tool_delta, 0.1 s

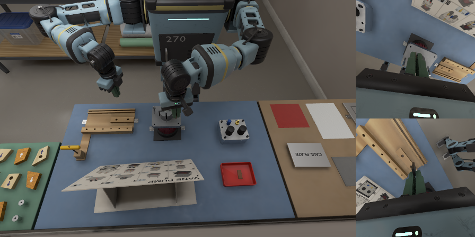R -269 644 524, 0 100 -1, 35 1 94, 4. L 3 587 377, 1 100 0, -97 1 -23, 4. Base. Camera 1643, 2 85 52, 100 -2 0

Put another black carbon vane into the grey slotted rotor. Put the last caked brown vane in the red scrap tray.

R464495459500500526496 L543453509500500472496 B500500500
